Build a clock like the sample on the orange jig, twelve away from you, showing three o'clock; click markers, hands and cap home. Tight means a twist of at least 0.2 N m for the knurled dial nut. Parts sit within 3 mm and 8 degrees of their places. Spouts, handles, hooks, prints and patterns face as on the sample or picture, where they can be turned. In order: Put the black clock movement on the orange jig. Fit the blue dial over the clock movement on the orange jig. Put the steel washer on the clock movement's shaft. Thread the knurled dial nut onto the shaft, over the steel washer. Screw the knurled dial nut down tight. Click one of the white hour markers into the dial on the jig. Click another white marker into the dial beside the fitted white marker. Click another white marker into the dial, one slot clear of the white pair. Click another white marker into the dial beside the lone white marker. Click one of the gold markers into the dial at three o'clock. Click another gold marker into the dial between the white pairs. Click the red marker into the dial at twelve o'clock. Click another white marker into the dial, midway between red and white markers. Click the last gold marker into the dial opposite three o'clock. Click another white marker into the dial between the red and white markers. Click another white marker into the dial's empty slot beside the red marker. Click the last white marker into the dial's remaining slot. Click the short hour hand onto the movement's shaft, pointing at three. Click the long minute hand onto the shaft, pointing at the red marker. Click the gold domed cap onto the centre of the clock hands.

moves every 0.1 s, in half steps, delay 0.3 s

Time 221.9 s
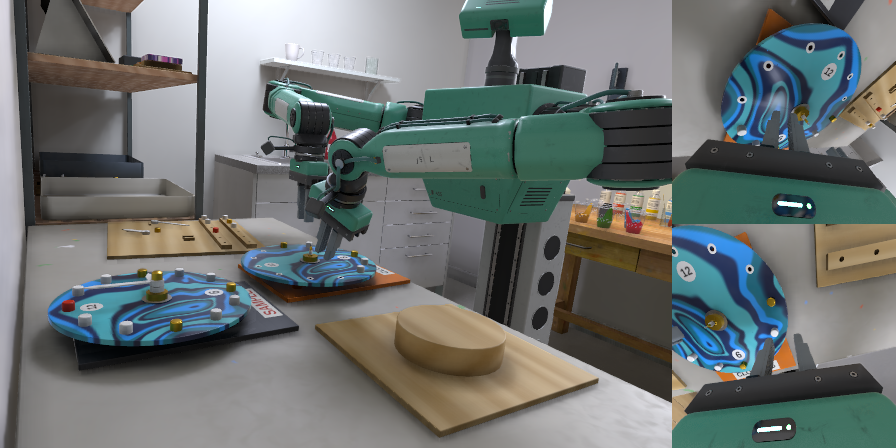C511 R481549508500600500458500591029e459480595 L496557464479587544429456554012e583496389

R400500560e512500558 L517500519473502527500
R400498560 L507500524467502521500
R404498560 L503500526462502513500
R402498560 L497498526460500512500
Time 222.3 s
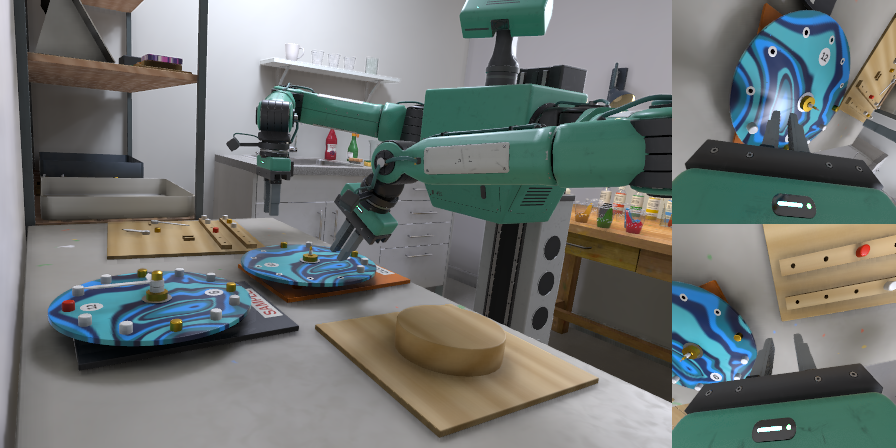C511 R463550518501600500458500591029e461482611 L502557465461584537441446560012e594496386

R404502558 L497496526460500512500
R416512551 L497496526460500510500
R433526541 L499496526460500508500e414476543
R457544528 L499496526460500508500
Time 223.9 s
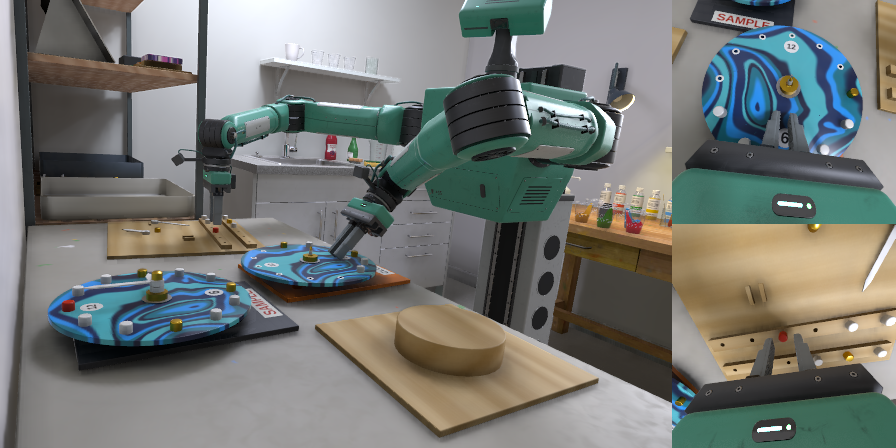C511 R426562540500600500458500591029e464489624 L501562482442574467451500587012e548491414

hold
hold
hold
hold
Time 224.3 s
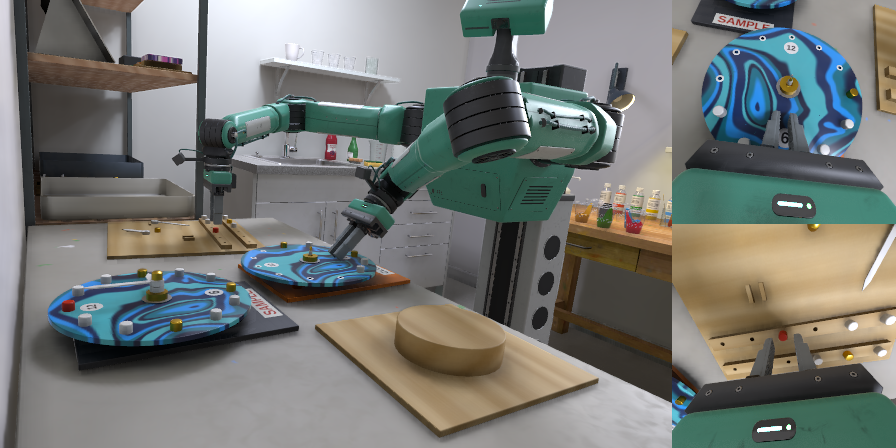C511 R426562540500600500458500591029e464489624 L501562482440573466451500587012e547492414

hold
R500496498
hold
hold
R502498498
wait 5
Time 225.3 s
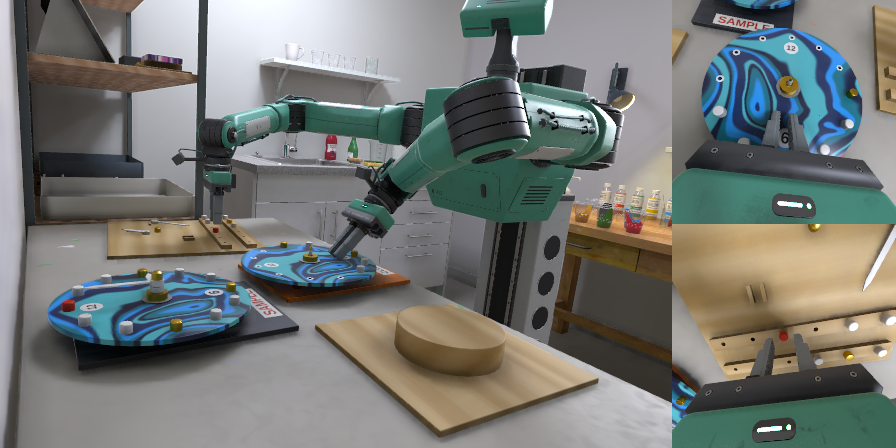C511 R426562540500600500458500591029e464489623 L501562482440572466451500587012e547492414

R502510500498502500500
R502522500
R502526500500500500500
R500520498
R500512498
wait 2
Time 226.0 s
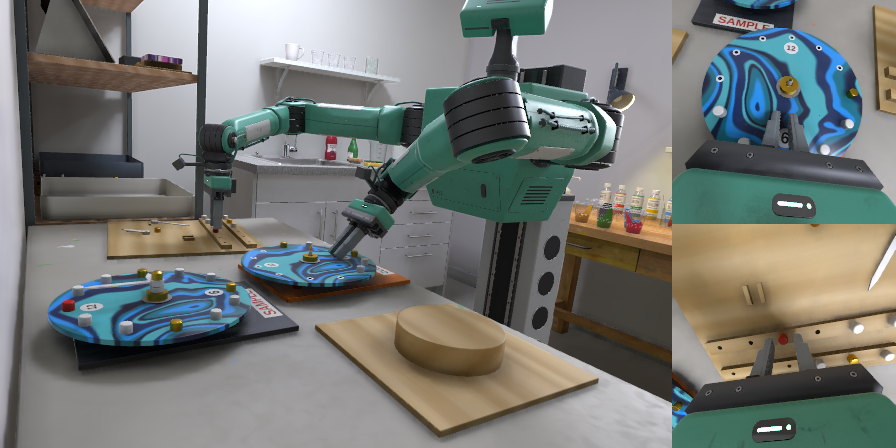C511 R427565540500600500459500591029e464491623 L501562482440572466450500587012e547492414

R502498500500500500471
hold
hold
R500498498
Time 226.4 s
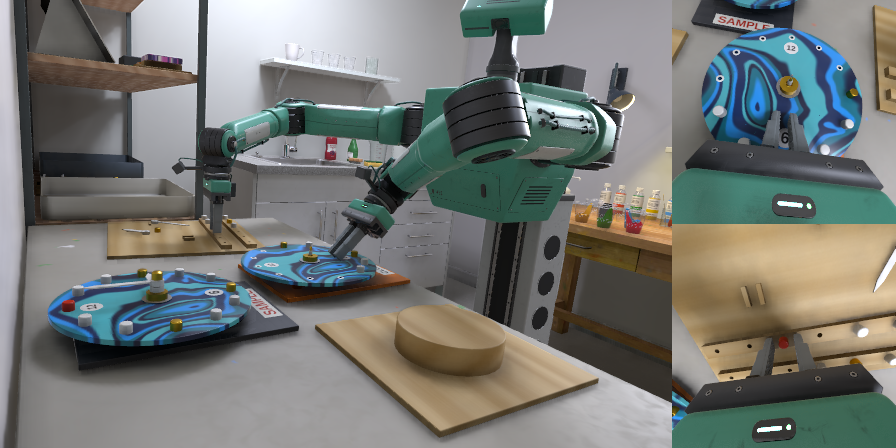C511 R426567540500600500458500591029e464492623 L501562482440572466450500587012e547492414

R500496498
R502486498
R502472498
R502448498e502472502
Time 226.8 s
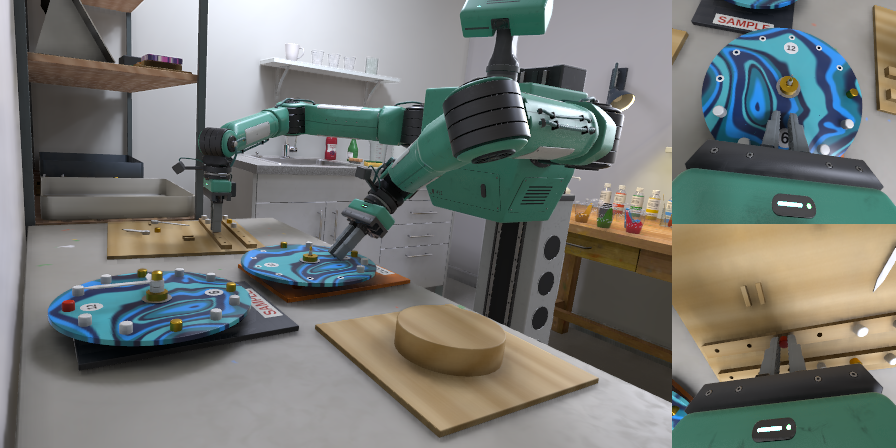C511 R427567540500600500458500591012e464492623 L501562482440572466450500587012e547492414

R504428492
R515426469
R528442445
R539466420
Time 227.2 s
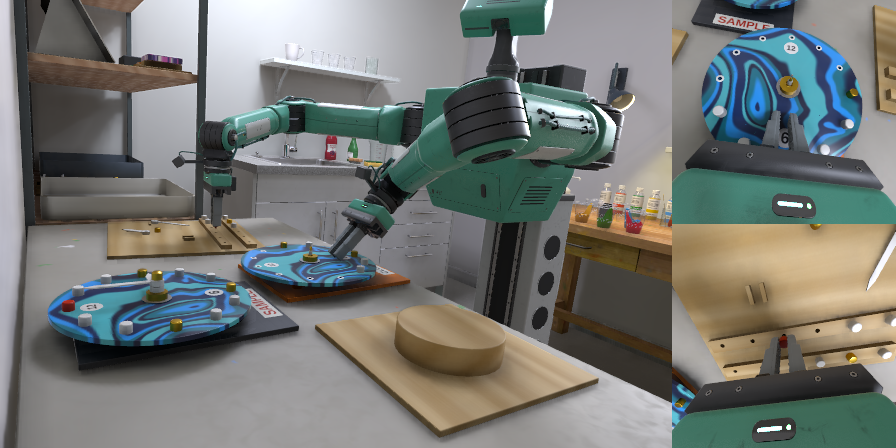C511 R427562540500600500458500591012e464489624 L501562482440572466450500587012e547492414

R544486406
R548498400
R548500400e485496413
R548500400e489494410
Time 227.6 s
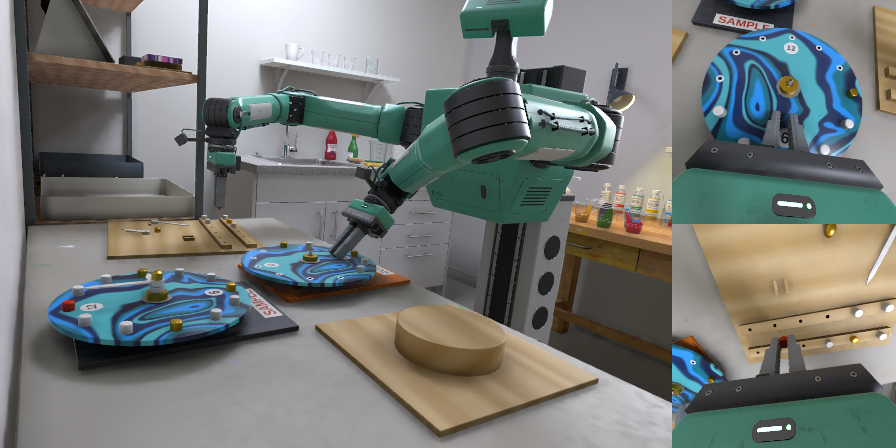C511 R431550530500600500459500591012e462484617 L501562482440572466450500587012e547492414

R548500400e493496408
R548500400
R548498402
R548498400
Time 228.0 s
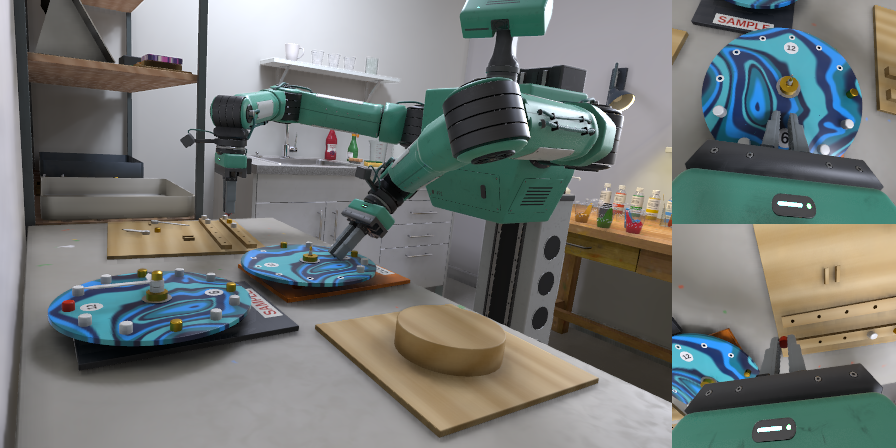C511 R441549509500600500458500591012e459483600 L501562482440573466450500587012e547492414

R548500402
R548500402
R548500402
R545506408e524502407
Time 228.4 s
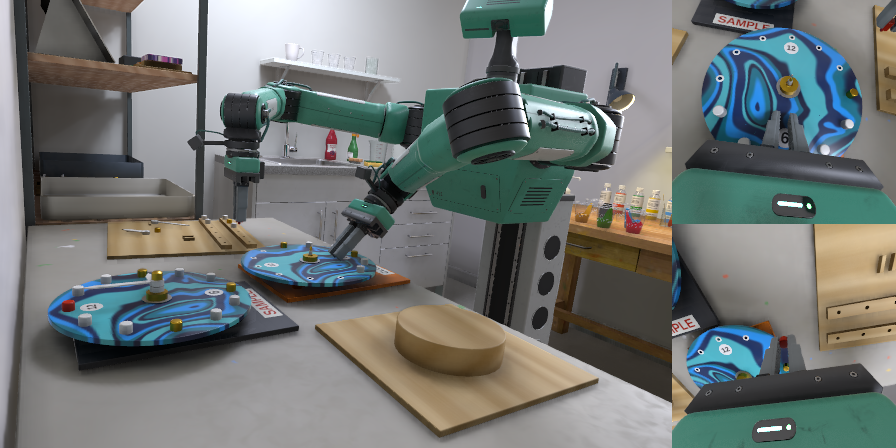C511 R450549491500600500459500591012e460483580 L501562482440572466450500587012e547492414

R537516421
R526530445
R515544469
R504540490
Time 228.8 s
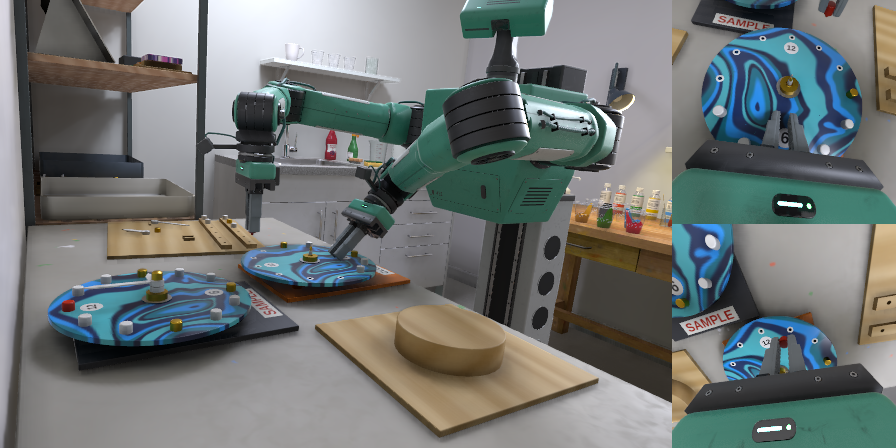C511 R462550468500600500459500591012e464484561 L501562482440572466450500587012e547492414

R502526498
R500512502
hold
hold
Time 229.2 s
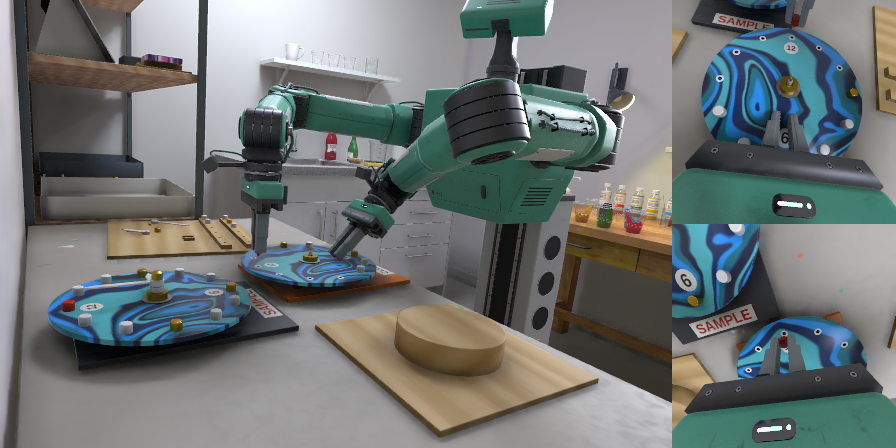C511 R465557460500600500458500591012e467488552 L501562482440573466450499587012e547492414

hold
hold
hold
R498500502
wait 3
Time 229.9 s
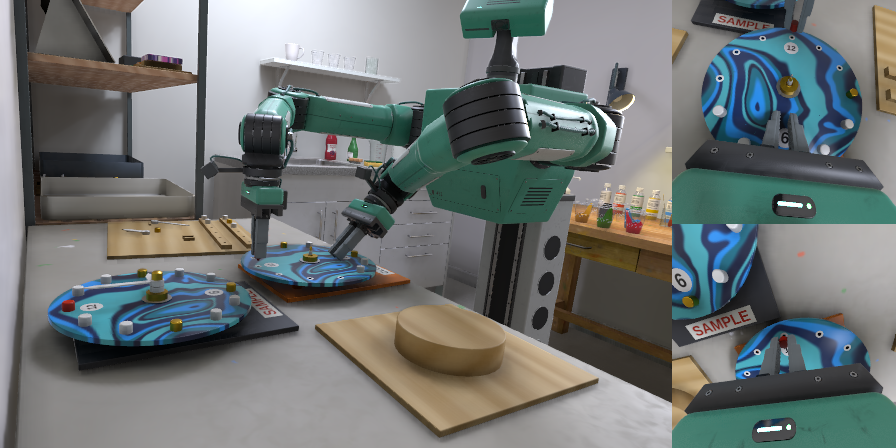C511 R465559460500600499458501591012e466489552 L501562482440572466450499587012e547492414

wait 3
R502506500
R502512500
R502516500
R502514500
R502514502
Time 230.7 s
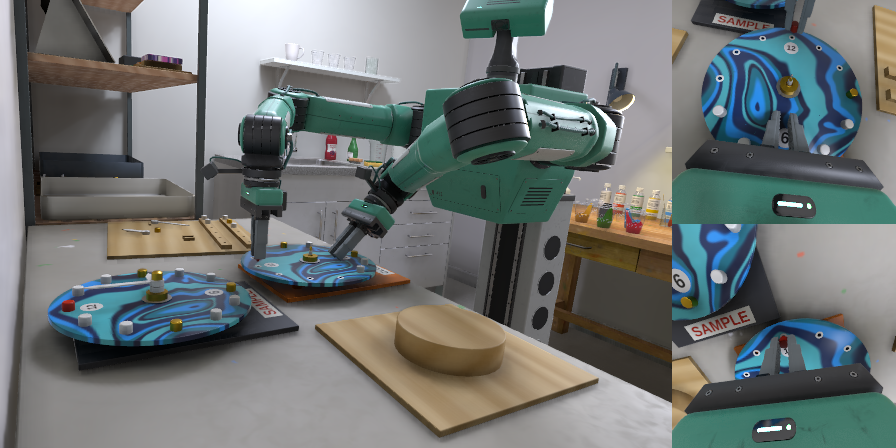C511 R465560460500600500458501591012e466489552 L501562482440572466450499587012e547492414

R500512502
hold
hold
R500510500
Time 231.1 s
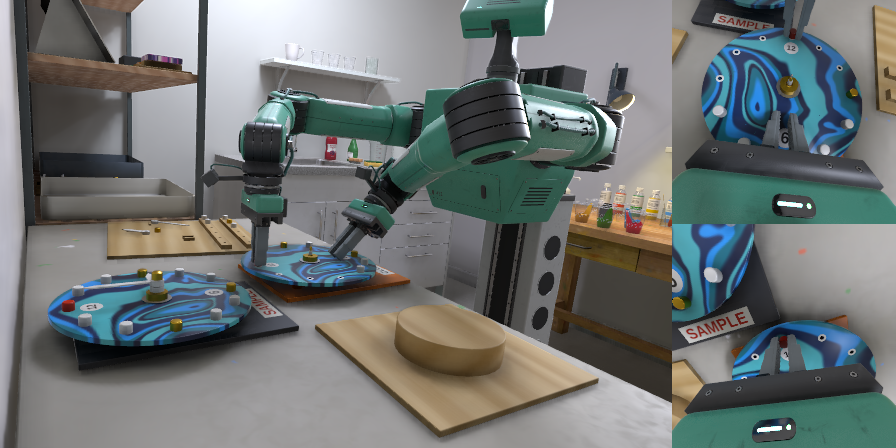C511 R466563460500600500458501591012e466490552 L501562482440572466450499587012e547492414

R500512500
R500516500
R500518500
hold
R498516500
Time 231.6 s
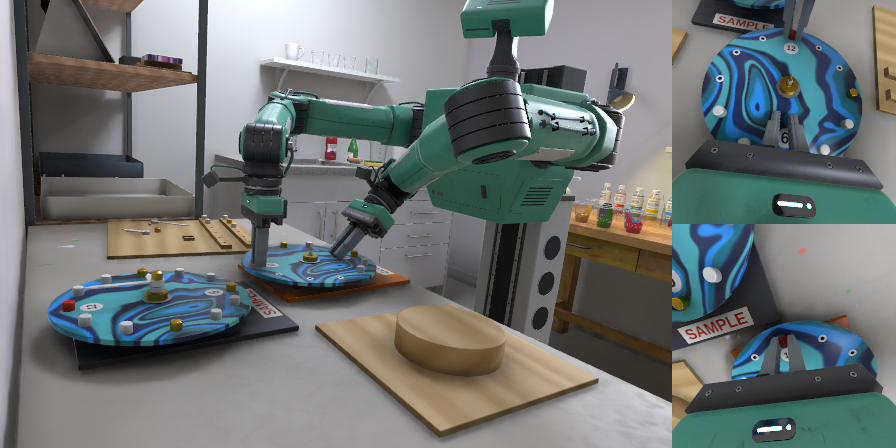C511 R466563460500600499458501591012e467491552 L501562482440572466450500587012e547492414

R498510502
R498504502
R500498500
R500494500
R500492500
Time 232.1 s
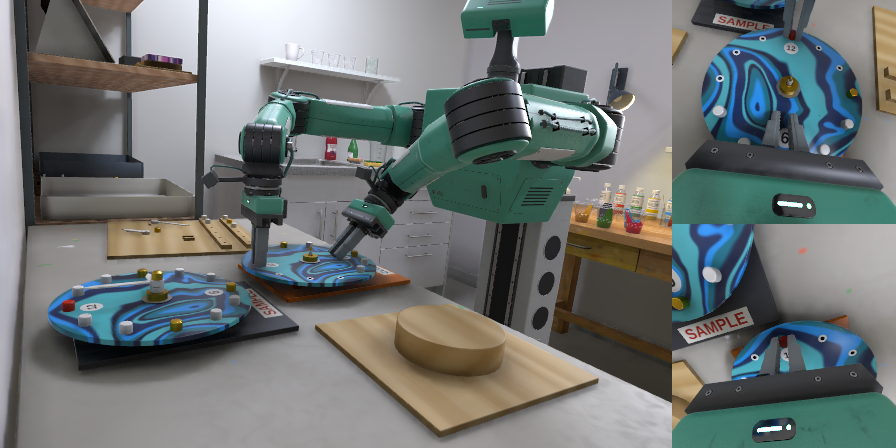C511 R466563460500600499458501591012e467491552 L501562482440572466450499587012e547492414

hold
hold
hold
hold
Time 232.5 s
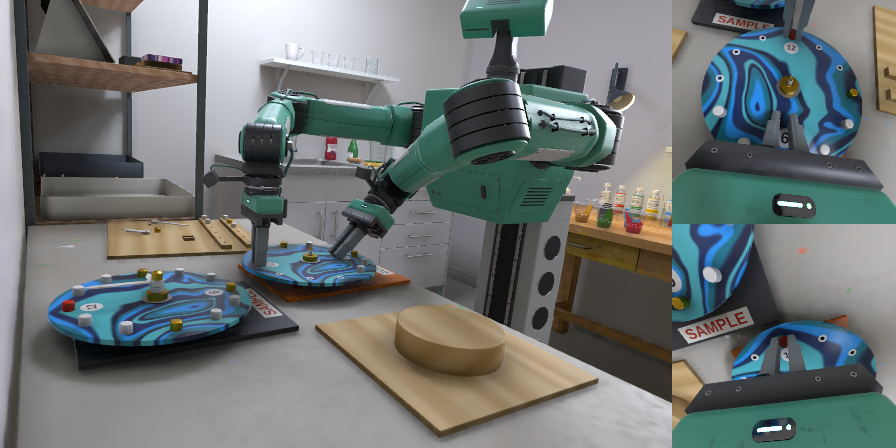C511 R466563460500600500458500591012e466491552 L501562482440573466450499587012e547492414

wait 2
R498500500
R498502500500500500513
R498502500
hold
R502502502
R502500502
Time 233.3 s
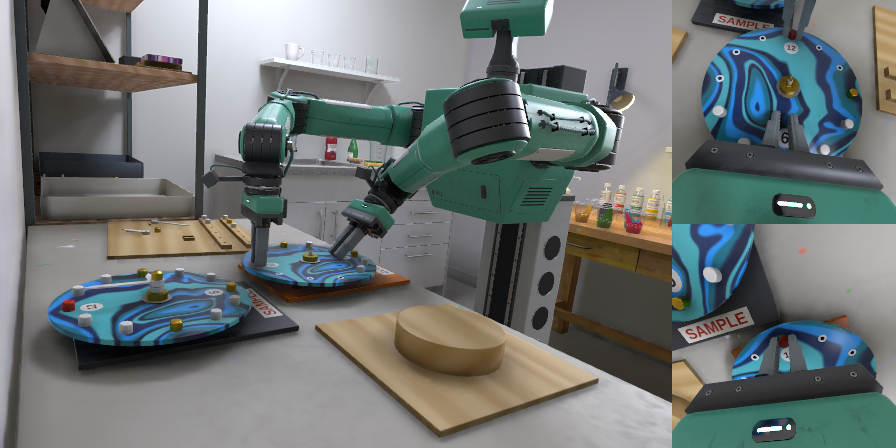C511 R466563460500600499458501591014e466491552 L501562482440573466450499587012e547492414

R500488502
R500474502500500500505
R498452510
R493436524
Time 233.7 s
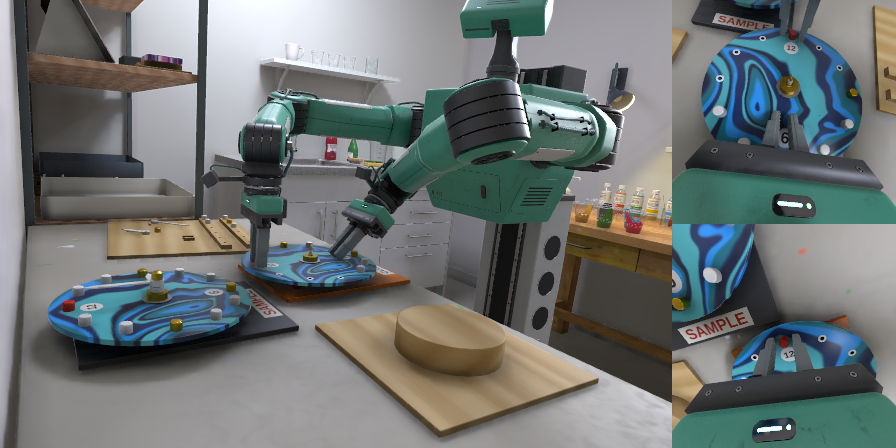C511 R466563460500600500458501591025e466491552 L501562482440573466450499587012e547492414

R484444553
R477466579
R470486599
R466496607e480488597
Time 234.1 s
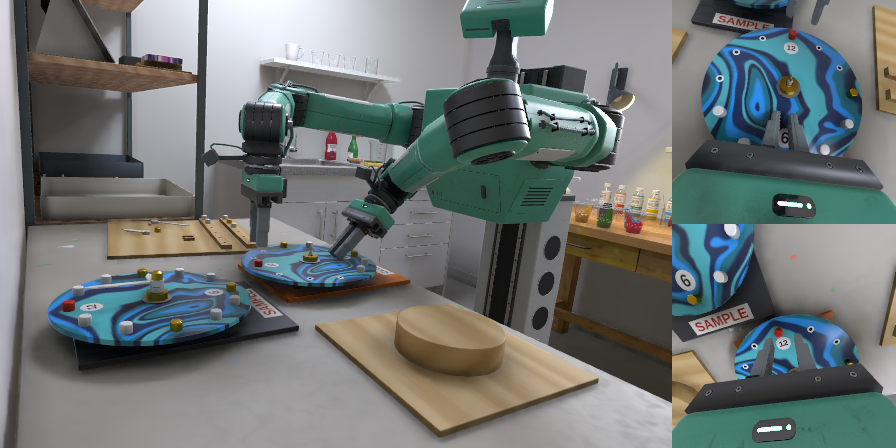C511 R464552463500600499458501591030e465486555 L501562482440573466450499587012e547492414

R466500607e486490597
R468498605e490498598
R468500607e494506600
R468500607e500502598
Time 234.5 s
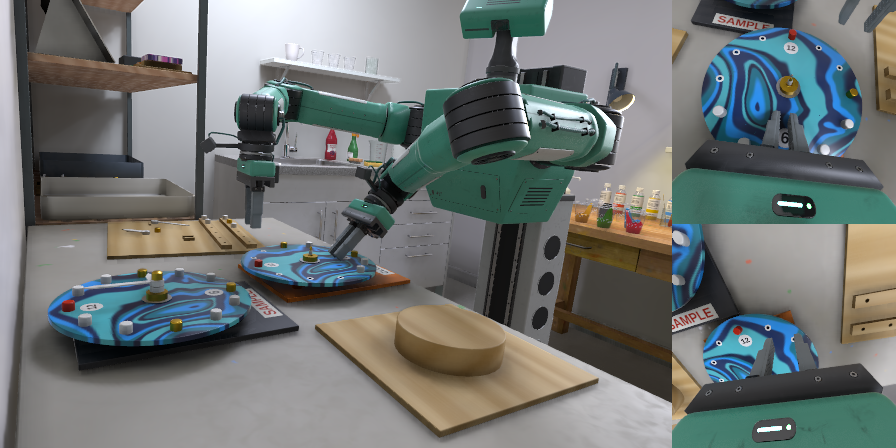C511 R459550481500600499458501591030e461482574 L501562482440572466451500587012e547492414

R468502605
R468500605
R468498605
R468498603
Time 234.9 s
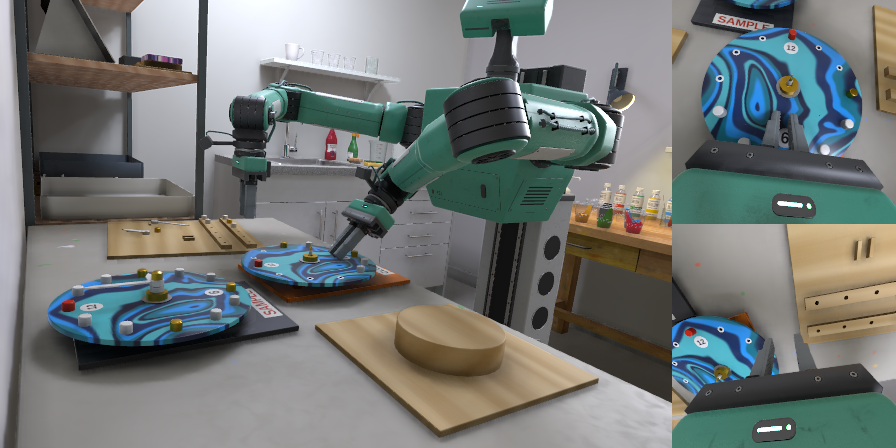C511 R451550506500600499458501591030e459482596 L501562482440573466451500587012e547492414

R468500603
R468500605e529502587
R468500605e533502585
R470502599e533508575
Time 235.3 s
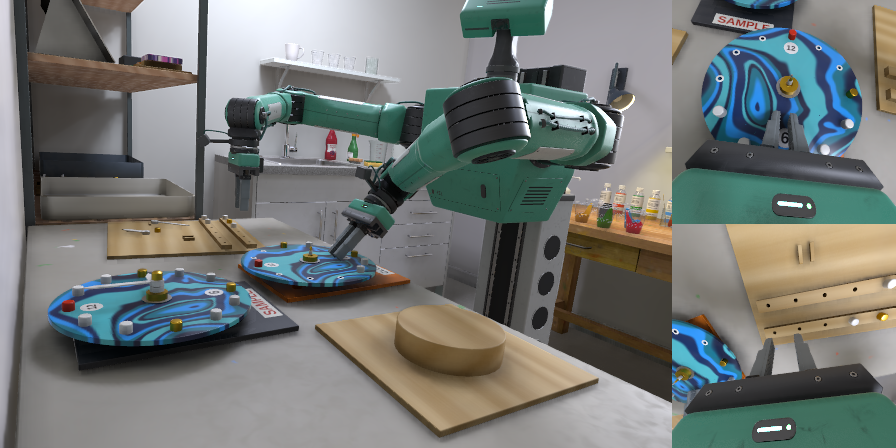C511 R444549528500600499458501591030e462483617 L501562482440572466451500587012e547492414

R473514587e530510563
R477530571
R486544543
R495552520
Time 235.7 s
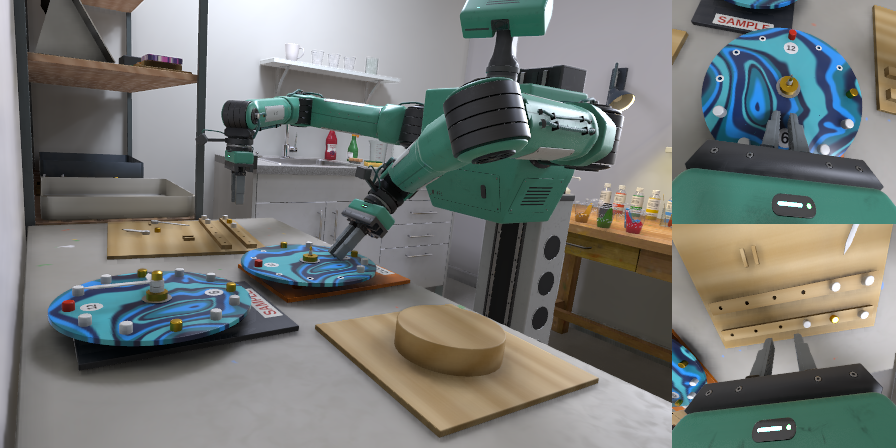C511 R437550550500600499458501591030e469484635 L501562482440572466451500587012e547492414

R500542504
R500526500
R500512498
hold
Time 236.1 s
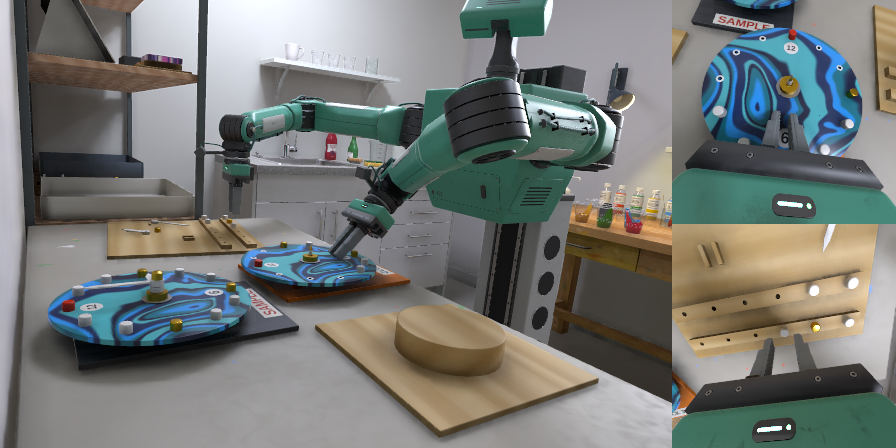C511 R434559558500600500458500591030e473488642 L501562482440573466451500587012e547492414

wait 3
R502498498
hold
hold
R502500498
hold
hold
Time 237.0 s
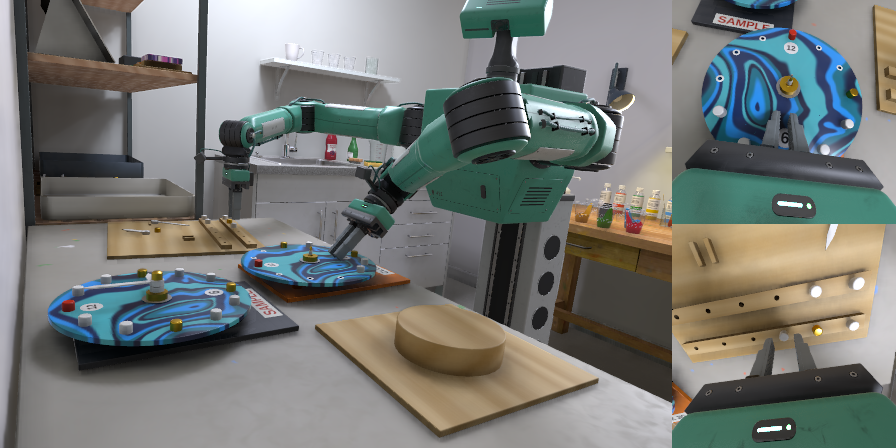C511 R434562558500600500458500591030e472489642 L501562482440573466451500587012e547492414

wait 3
R500510500
R500520500
R500526500
R502522498
R502512498
hold
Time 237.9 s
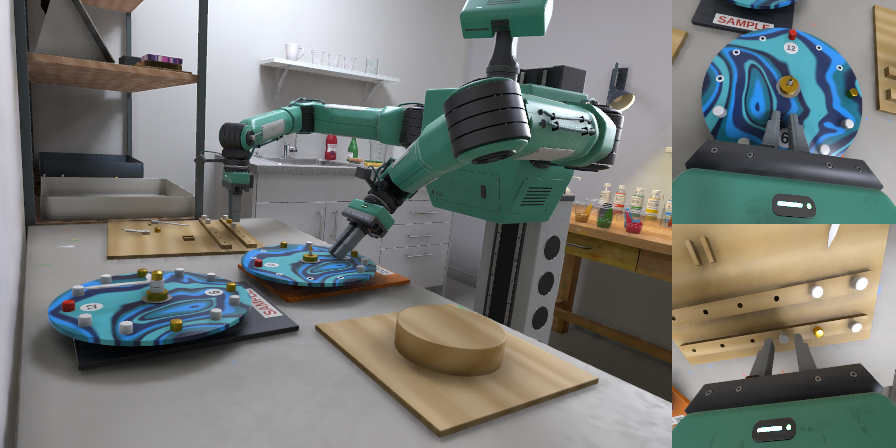C511 R434564558500600500458500591030e472490641 L501562482440572466450500587012e547492414

R500500500
R500500500500500500470
hold
hold
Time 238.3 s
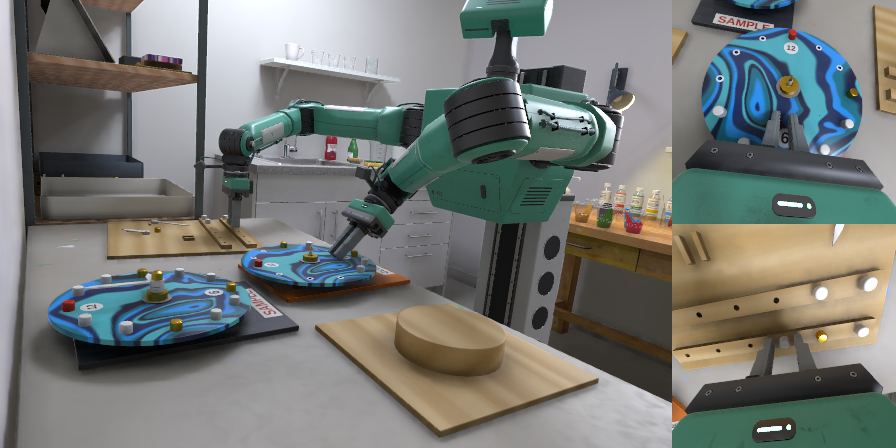C511 R434567558500600500458500591030e472491641 L501562482440573466450500587012e547492414

hold
R502492498
R502480498
R502460498
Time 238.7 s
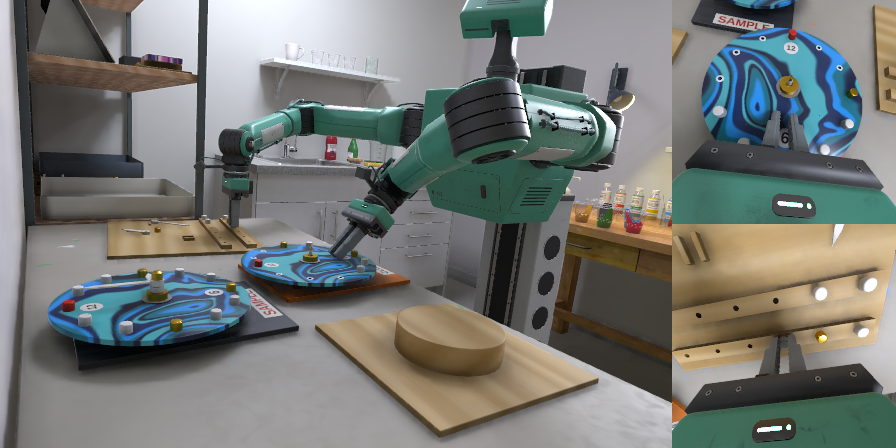C511 R434567558500600500458500591012e472491641 L501562482440573466450500587012e547492414

R502434496
R509424482e498472494
R522432457500496500500e487468472
R535454431502494500500
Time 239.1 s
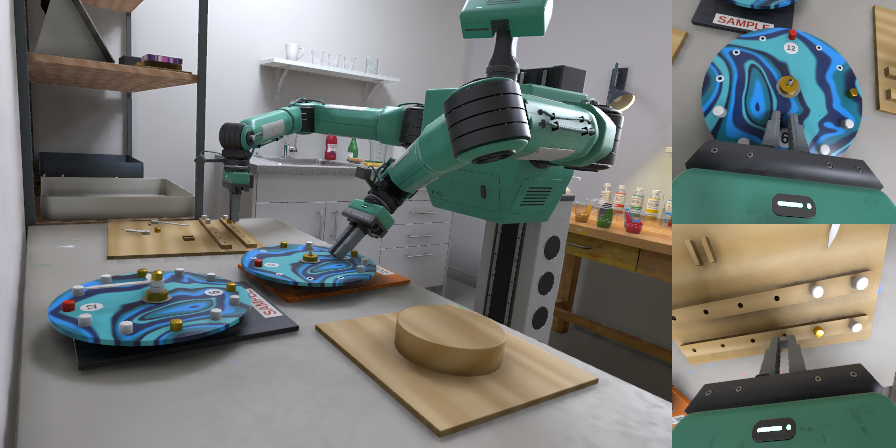C511 R434562558500600500458500591012e472490641 L501562482440573466450500587012e547492414

R543480414502494500500
R548494402500494500500
R550500400500494500500
R550500400500494500500
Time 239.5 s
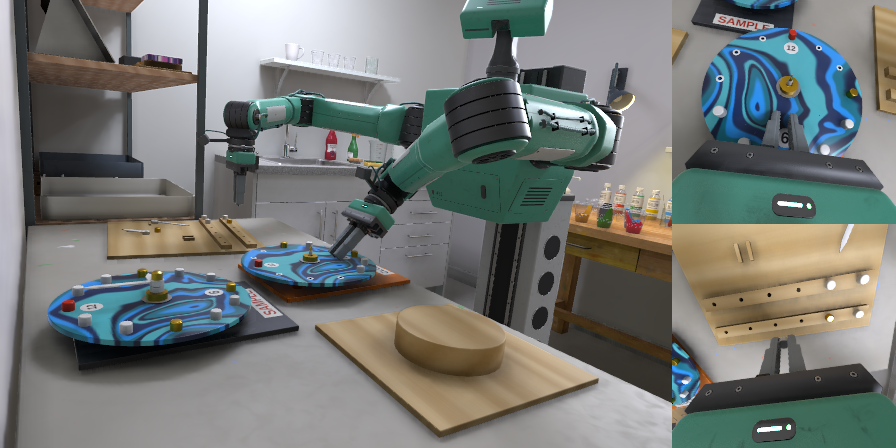C511 R439549548500600500456500590012e470484637 L501562482440572466450500587012e547492414

R550500400500492500500e473494411
R550500400498492500500e476492407
R550498402498494500500e483490409
R550500402500494500500
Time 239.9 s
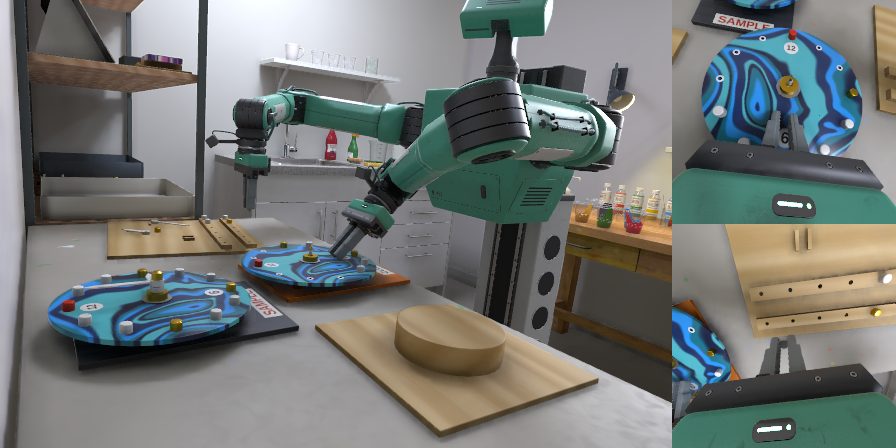C511 R448549530500600501453499588012e464483621 L501562482440573466450500587012e547492414

R548498400500494500500
R548498400500492500500
R550500402498492500500
R550500402498494500500
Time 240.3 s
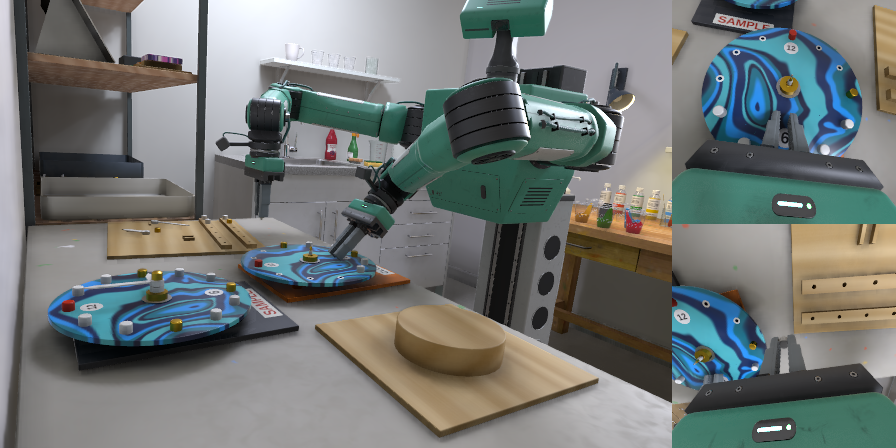C511 R460550507500600501448499585012e460481601 L501562482440572466450500587012e547492414

R550500402500494500500e512498395
R548500400500494500500e518496395
R548500402498494500500
R550500402498492500500
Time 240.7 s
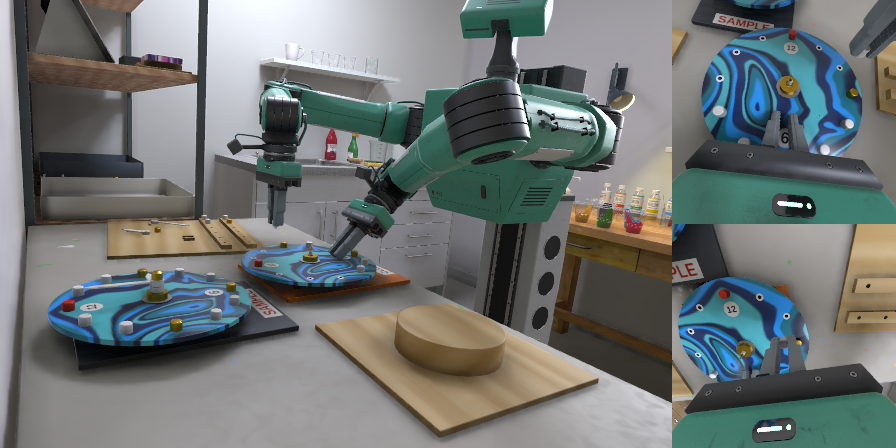C511 R471549486500600500444500583012e460482580 L501562482440573466450500587012e547492414

R548498402500492500500
R546502406500494500500
R543510414498494500500
R534524435
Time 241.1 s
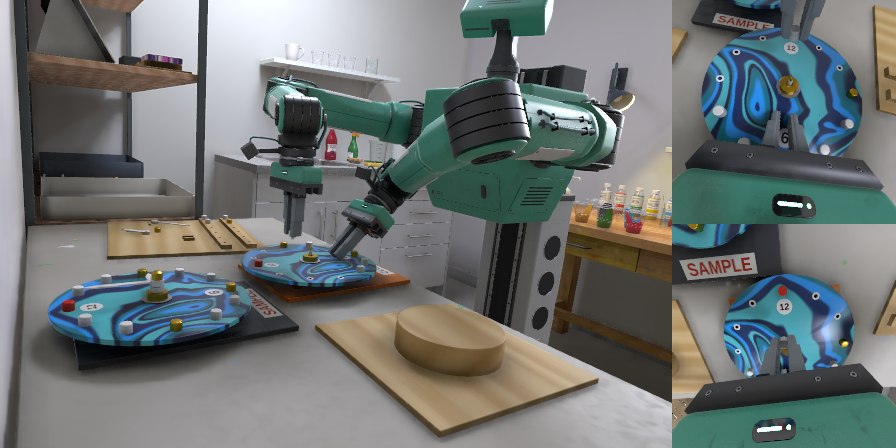C511 R481550465500600500439500580012e464482559 L501562482440573466450500587012e547492414

R520540459498498502500
R509542482
R502532494
R500520500
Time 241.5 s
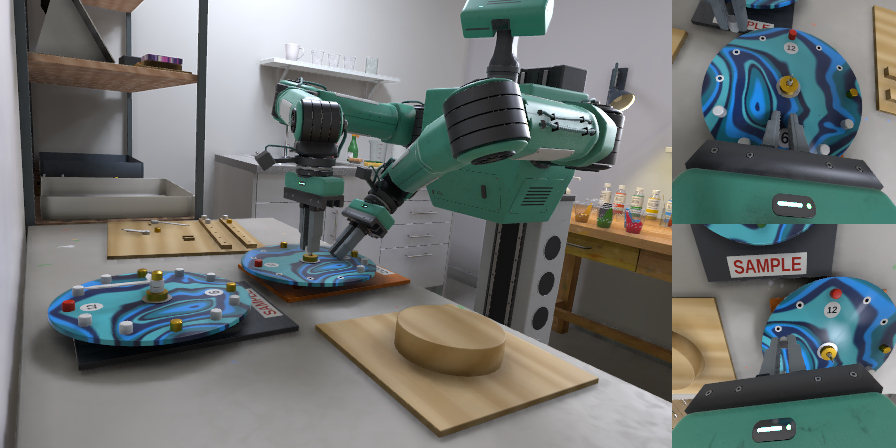C511 R490553449500600500437500577012e472485541 L501562482440573466450499587012e547492414

hold
hold
hold
hold
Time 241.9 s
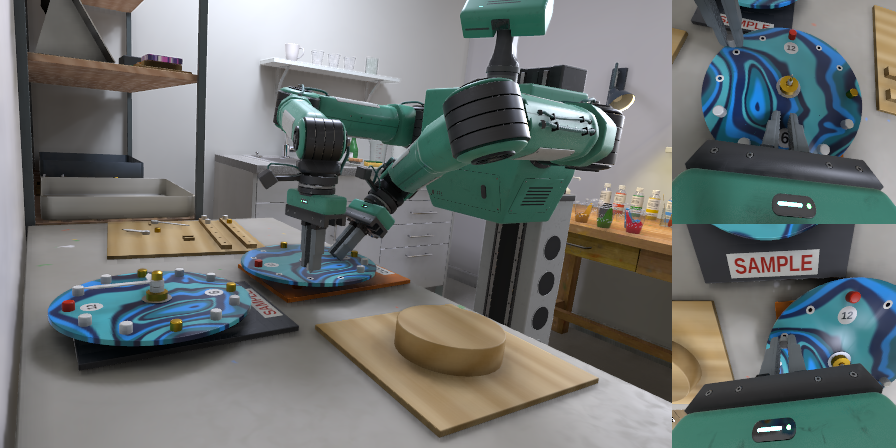C511 R490559447500600500437500577012e474489538 L501562482440573466450499587012e547492414

hold
R498500504
hold
hold
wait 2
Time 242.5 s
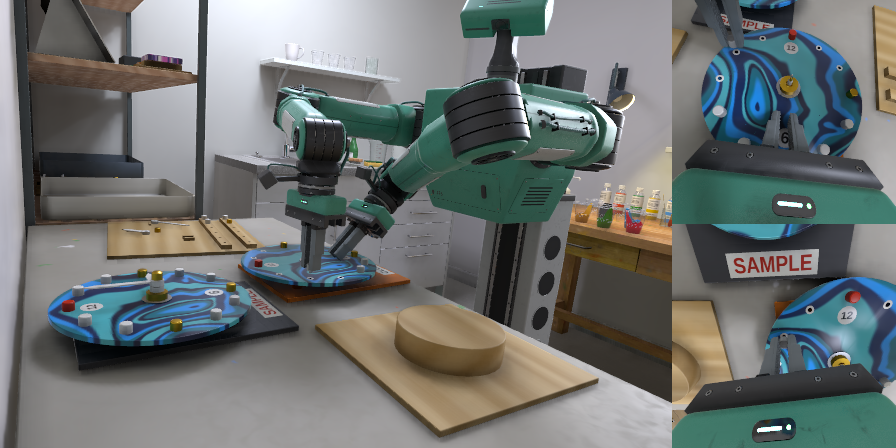C511 R490559448500600500437500577012e474489538 L501562482440573466450499587012e547492414

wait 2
R500504500
R500510500
R500512500
R500512500
R500512502
R500512502
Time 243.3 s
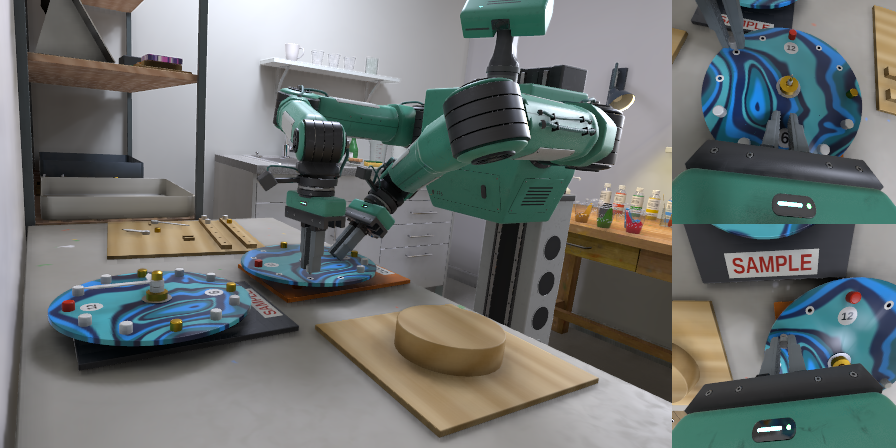C511 R490560448500600500437500577012e474490538 L501562482440572466450499587012e547492414

hold
hold
R500510500
R500516500
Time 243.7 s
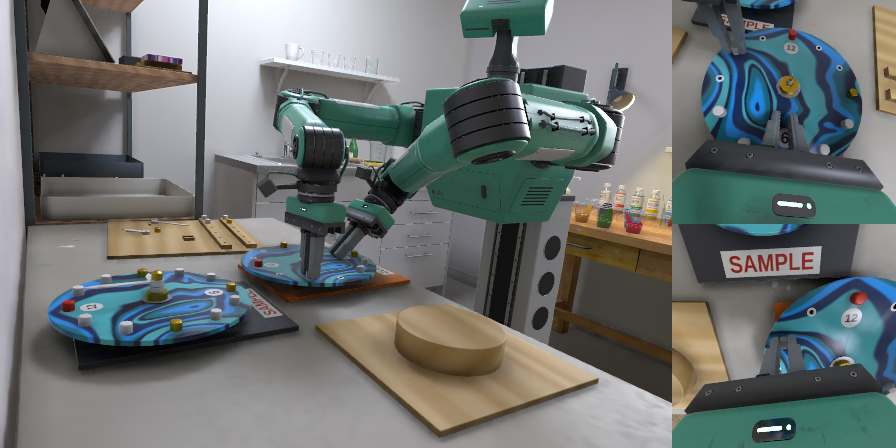C511 R490563448500600500437500577012e474491538 L501562482440572466450499587012e547492414

R500522502
R500528502
hold
hold
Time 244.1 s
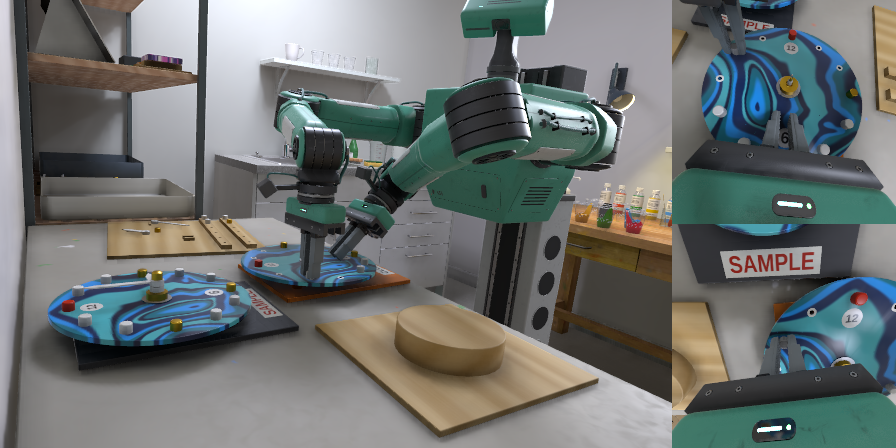C511 R490563448499600500437500577012e474491538 L501562482440572466450499587012e547492414

R498518502
R498508502
R498500502
R498494502
R500492502
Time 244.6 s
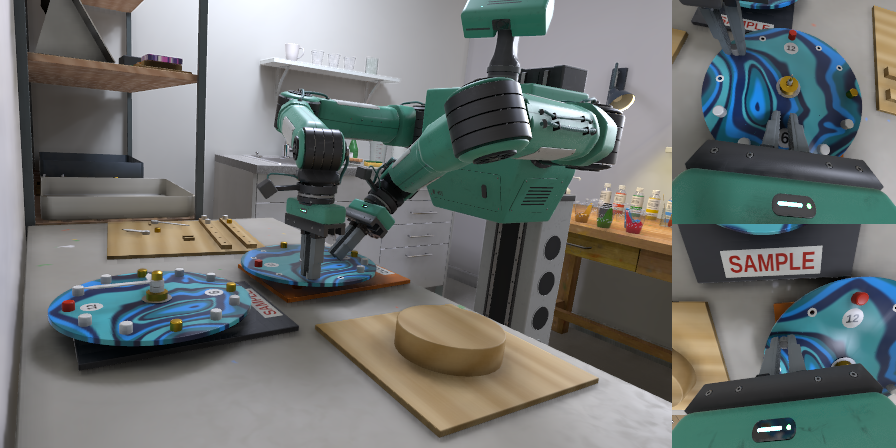C511 R490563448500600499437500577012e474492538 L501562482440572466450499587012e547492414

hold
hold
hold
R498496502
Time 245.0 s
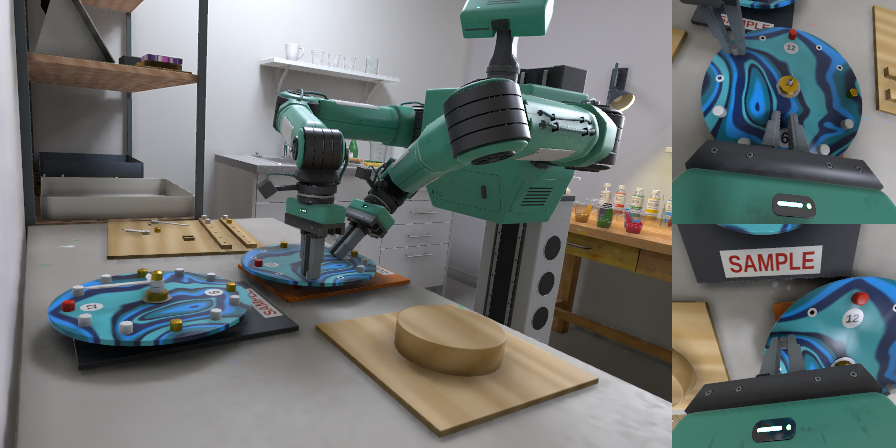C511 R490563448500600500437500577012e474491538 L501562482440573466451499587012e547492414

R498500502500500500513
hold
hold
hold
R502498500
